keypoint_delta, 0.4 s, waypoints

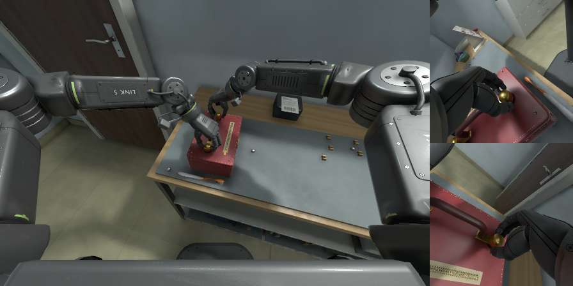R 12 408 461, 1 100 0, -89 1 46, 26, tips 12 19 105, 21 58 106, 5 57 106, -8 35 48, -18 34 44. L -24 410 307, -1 100 0, -94 -1 33, 26, tips 15 -20 105, 19 -61 106, 5 -56 104, -8 -34 48, -18 -35 43. Base. Head 0 52. Camera 1307, 0 79 61, 100 0 0

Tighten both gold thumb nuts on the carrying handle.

R501501500507501520487500479t500500500i499501500m500502499r499500506l501498505 L499499500496501479509500520t498501500i500501500m501497501r500501507l501502504 B500500500 E503500
